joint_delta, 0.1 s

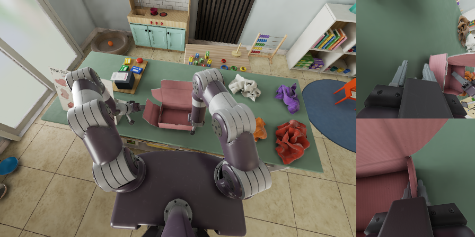R joints -22 57 25 105 22 -41 3, 463 -87 26, 56 -4 -82, -5 -100 2, 13. L joints 30 57 25 91 -81 -43 61, 489 261 58, 50 -49 -72, -5 -84 54, 43. Torso joints 768. Base. Head 3 62. Camera 7 5 844, 47 2 -88, 5 -100 0

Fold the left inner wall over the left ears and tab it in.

R497510502493509486496496 L457488516528536444518515 B500500500
